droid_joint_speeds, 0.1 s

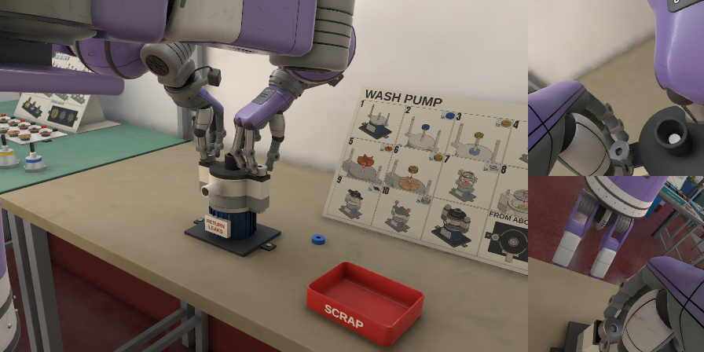R joints 93 13 -92 50 118 -101 -121, 468 -61 157, 0 0 -100, -93 35 0, 20, tips 15 27 124, 24 62 126, 6 63 125, -10 42 56. L joints 88 31 -91 112 39 -92 98, 470 63 158, 0 0 -100, -96 -27 0, 20, tips 16 -28 125, 25 -62 126, 6 -63 125, -10 -42 56. Torso joints 521. Base. Camera -167 -525 416, 77 55 -33, 59 -81 3

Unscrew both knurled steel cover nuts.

[0.05, 0.74, -0.14, 0.98, 0.48, 1.22, 1.60, 0.75, -0.004, -0.026, 0.003, 0.001, 0.012, 0.000, 0.000, 0.017, 0.003, 0.000, 0.000, 0.000, 0.09, 0.56, -0.15, 0.22, 0.05, 1.38, -1.52, 0.76, -0.002, 0.024, 0.003, 0.004, -0.022, 0.004, 0.000, 0.000, 0.000, 0.000, 0.000, 0.000, 0.002, 0.000, 0.000, 0.00]
